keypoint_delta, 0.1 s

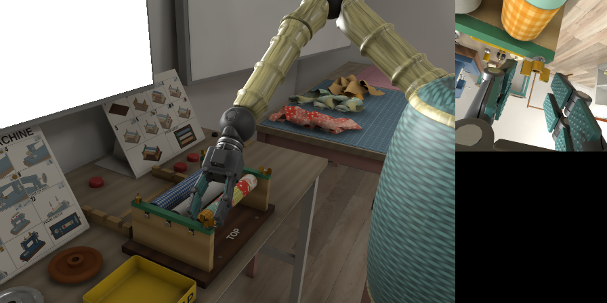R -23 481 752, -27 57 -78, 94 0 -33, 47. Base. Camera 1394, 2 41 91, 100 -4 0

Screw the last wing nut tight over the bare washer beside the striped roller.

R501493499499500501499500501 B500500500
